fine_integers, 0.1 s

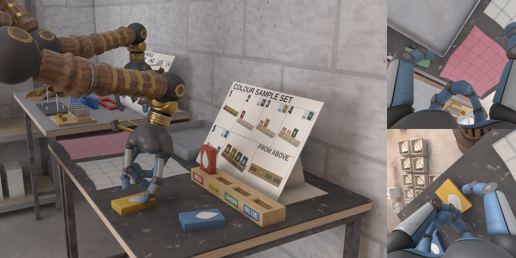R 534 -390 45, -37 -12 -92, 88 28 -39, 0, tips 0 20 148, 49 -1 179, 0 -23 110, -49 0 179. L 659 240 136, 0 0 -100, 0 -100 0, 94, tips 0 139 161, 67 0 179, 0 26 113, -67 0 179. Base. Camera 374 -1431 487, 28 92 -26, 96 -30 -1
53400,-39031,4529,-16937,-23120,4717,0,0,1988,14840,4918,-52,17887,1,-2304,11030,-4944,-7,17917,65895,23960,13640,-31397,7,34,9381,0,13906,16062,6714,2,17909,0,2564,11316,-6730,0,17904,0,0,0

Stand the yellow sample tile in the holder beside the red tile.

53418,-39050,3927,-16939,-23123,4711,0,0,3007,13437,4933,-53,17935,1,-2548,11146,-4910,-7,17909,65924,23961,13625,-31407,7,19,9406,0,13846,16116,6780,2,17951,0,2571,11396,-6751,0,17912,9,-3,-1
